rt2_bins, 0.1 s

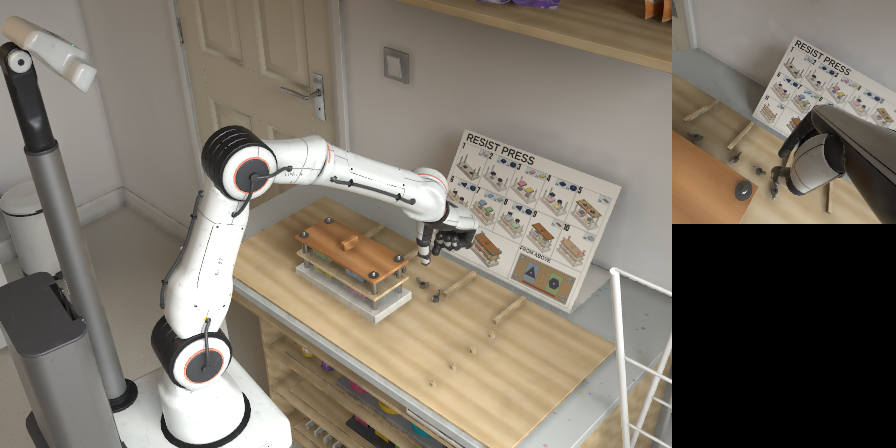R 673 57 119, -5 18 -98, 97 24 0, 7, tips 21 46 177, 22 86 178, 9 62 106, -14 57 94, -30 55 85. Base. Camera -289 -1033 1185, 45 69 -56, 82 -58 -5

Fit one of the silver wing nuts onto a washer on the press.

0 128 128 125 129 129 128 242 128 128 128 128 128 128 128 128 128 128 128 128 128 128 128 128 128 128
